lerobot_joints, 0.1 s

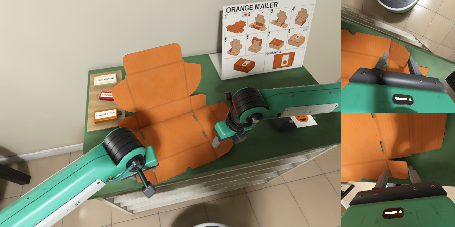R joints 68 43 -85 117 -108 83 -107, 484 -145 37, 1 9 -100, 0 -100 -9, 56. L joints 63 43 -79 116 -110 87 -108, 486 145 39, 1 -8 -100, 0 100 -8, 56. Torso joints 661. Base. Camera 300 123 612, 52 -20 -83, -37 -93 -1
{"right_j1.pos": 67.8, "right_j2.pos": 43.5, "right_j3.pos": -85.1, "right_j4.pos": 116.8, "right_j5.pos": -108.3, "right_j6.pos": 82.9, "right_j7.pos": -106.8, "right_grip.pos": 51, "left_j1.pos": 63.0, "left_j2.pos": 42.6, "left_j3.pos": -79.1, "left_j4.pos": 116.5, "left_j5.pos": -110.1, "left_j6.pos": 87.2, "left_j7.pos": -108.3, "left_grip.pos": 51, "t1.pos": 660.6, "forward.pos": 0.0, "left.pos": 0.0, "turn_left.pos": 0.0}

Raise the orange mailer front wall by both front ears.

{"right_j1.pos": 68.1, "right_j2.pos": 43.0, "right_j3.pos": -84.6, "right_j4.pos": 116.8, "right_j5.pos": -107.2, "right_j6.pos": 83.2, "right_j7.pos": -106.5, "right_grip.pos": 50, "left_j1.pos": 63.4, "left_j2.pos": 42.1, "left_j3.pos": -78.8, "left_j4.pos": 116.5, "left_j5.pos": -109.4, "left_j6.pos": 87.4, "left_j7.pos": -107.9, "left_grip.pos": 50, "t1.pos": 660.4, "forward.pos": 0.0, "left.pos": -0.1, "turn_left.pos": 0.0}
